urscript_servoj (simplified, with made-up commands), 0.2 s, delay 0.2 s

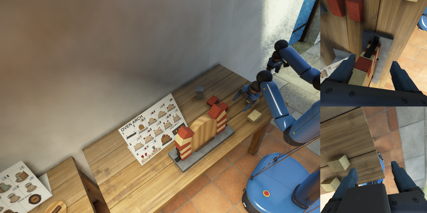R joints 20 5 106 0 -112 0, 436 -345 180, 0 0 -100, -34 -94 0, 78. L joints -32 3 117 -24 -110 100, 448 88 245, 32 26 -91, -93 24 -26, 78. Torso joints 815. Base. Camera 144 890 1194, 54 -39 -74, -72 -68 -16
right: servoj([0.3490, 0.0933, 1.8525, 0.0000, -1.9477, -0.0047])
right: rq_move(43)
left: servoj([-0.5580, 0.0547, 2.0475, -0.4276, -1.9208, 1.7374])
left: rq_move(43)
set_torso([0.815])
set_base([0.000, 0.000, 0.0000])

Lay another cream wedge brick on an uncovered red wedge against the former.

left: servoj([-0.7326, 0.1147, 1.7343, -0.3247, -1.8610, 2.0025])
set_base([0.000, 0.000, 0.0002])
